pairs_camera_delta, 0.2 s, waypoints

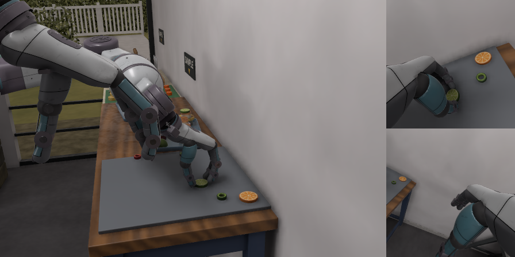R -133 25 502, 5 94 33, 99 -8 7, 119, tips 21 -14 152, 30 130 154, 6 130 155. L 19 136 1018, 3 94 34, -85 20 -48, 32, tips 22 -33 153, 34 -85 155, 9 -86 155. Camera 496, -3 -94 -33

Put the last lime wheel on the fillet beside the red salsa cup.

R: position x=+0 y=+0 z=+0 thumb thumb_x=+0 thumb_y=+0 thumb_z=+0 index index_x=+0 index_y=+0 index_z=+0 middle middle_x=+0 middle_y=+0 middle_z=+0 | L: position x=-2 y=+0 z=+1 rotation rx=-0.4 ry=+0.9 rz=+0.4 grip=-1 thumb thumb_x=+0 thumb_y=-1 thumb_z=-1 index index_x=+0 index_y=+1 index_z=+0 middle middle_x=+0 middle_y=+0 middle_z=+0
